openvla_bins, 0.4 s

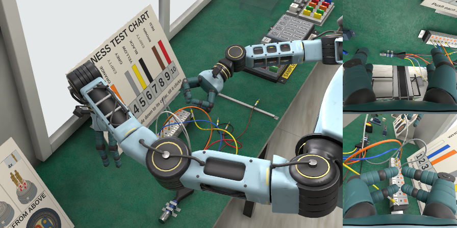R 49 -28 1470, -69 66 -28, -72 -68 15, 3, tips 19 -10 109, 19 10 109, -19 10 109, -19 -10 109. L -129 75 1275, 32 70 64, 33 -71 62, 112, tips 19 66 131, 19 -66 131, -19 -66 131, -19 66 131. Base. Camera 1121, 1 -71 -70

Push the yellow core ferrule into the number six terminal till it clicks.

109 135 121 75 139 130 7 128 128 128 128 128 128 128 128 128 128 128 128 128 128 128 128 128 128 255 128 128 128 128 128 128 128 128 128 128 128 128 128 128 128
